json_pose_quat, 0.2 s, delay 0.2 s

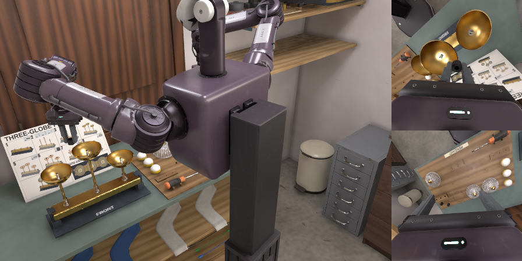R 424 -371 363, -7 -3 -100, 48 88 -6, 110. L 555 245 328, 0 1 -100, 75 66 0, 23. Base. Camera -525 640 933, 62 -61 -49, -71 -70 -4
{"right": {"position": [0.424, -0.371, 0.363], "rotation": [0.029, -0.247, -0.968, 0.022], "gripper": 0.110}, "left": {"position": [0.555, 0.245, 0.328], "rotation": [0.002, -0.413, -0.911, -0.003], "gripper": 0.023}, "base": [0.000, 0.000, 0.000]}

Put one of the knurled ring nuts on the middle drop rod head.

{"right": {"position": [0.424, -0.368, 0.365], "rotation": [0.028, -0.247, -0.968, 0.024]}, "left": {"position": [0.554, 0.290, 0.318], "rotation": [0.002, -0.079, -0.997, -0.002], "gripper": 0.000}, "base": [0.000, 0.000, 0.001]}
